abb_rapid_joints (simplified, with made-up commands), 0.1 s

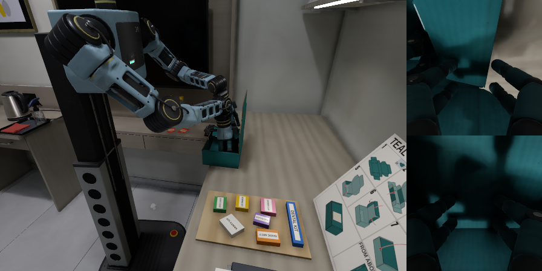R joints 38 -7 -67 59 24 -80 -21, 448 65 871, 15 -3 -99, 15 99 0, 50, tips 19 -32 131, 19 33 131, -19 33 131, -19 -33 131. L joints 22 44 -48 107 32 -71 -51, 475 191 933, 37 -7 -93, 16 99 -1, 44, tips 19 30 131, 19 -30 131, -19 -31 131, -19 30 131. Torso joints 863. Base. Camera 420 -767 1389, -9 88 -46, 100 8 -2
T_ROB_R: MoveAbsJ [38.0,-7.0,-66.8,59.4,23.6,-80.1,-21.4], v10, fine, tool0;
T_ROB_R: g_MoveTo 49.5;
T_ROB_R: Set_thumb [18.7,-32.3,130.9];
T_ROB_R: Set_index [18.6,33.4,130.8];
T_ROB_R: Set_middle [-18.6,32.8,131.1];
T_ROB_R: Set_ring [-18.6,-33.4,130.9];
T_ROB_L: MoveAbsJ [22.0,43.8,-47.9,107.5,32.0,-71.3,-50.9], v10, fine, tool0;
T_ROB_L: g_MoveTo 43.8;
T_ROB_L: Set_thumb [19.0,30.1,131.0];
T_ROB_L: Set_index [18.6,-29.8,131.1];
T_ROB_L: Set_middle [-18.6,-31.1,131.0];
T_ROB_L: Set_ring [-18.6,30.5,130.8];
Set_torso [863.3];
Set_base [0.0,0.0,0.0];

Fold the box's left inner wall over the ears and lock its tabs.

T_ROB_R: MoveAbsJ [37.4,-6.9,-67.2,58.6,22.9,-78.4,-20.9], v40, fine, tool0;
T_ROB_R: g_MoveTo 53.3;
T_ROB_R: Set_thumb [18.8,-33.7,131.1];
T_ROB_R: Set_index [18.6,36.2,131.8];
T_ROB_R: Set_middle [-18.6,33.8,131.0];
T_ROB_R: Set_ring [-18.6,-33.3,131.5];
T_ROB_L: MoveAbsJ [13.7,44.9,-49.2,107.5,16.0,-57.0,-43.2], v400, fine, tool0;
T_ROB_L: g_MoveTo 49.4;
T_ROB_L: Set_thumb [19.0,30.0,130.9];
T_ROB_L: Set_index [18.6,-35.8,132.1];
T_ROB_L: Set_middle [-18.6,-30.7,130.7];
T_ROB_L: Set_ring [-18.6,31.0,130.7];
Set_base [0.0,0.1,0.0];
